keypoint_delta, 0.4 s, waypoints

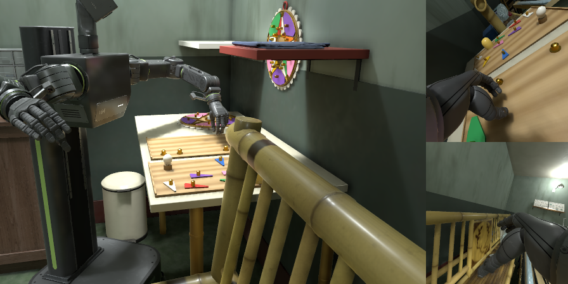R -261 179 609, 69 69 -20, 32 -54 -78, 81, tips 13 -10 103, 18 89 104, 3 90 105, -11 90 102, -24 88 86. L 16 372 1400, -1 100 0, -45 0 89, 30, tips 12 -18 105, 20 -60 105, 5 -61 106, -8 -34 55, -18 -33 50. Base. Camera 437, 0 29 96, 100 -1 0

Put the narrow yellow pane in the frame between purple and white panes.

R500500499500501501500501501i500500500m500500500r500500500 L583501349520500500485499499t500501500m500500500r500500500l500500499 B500500500
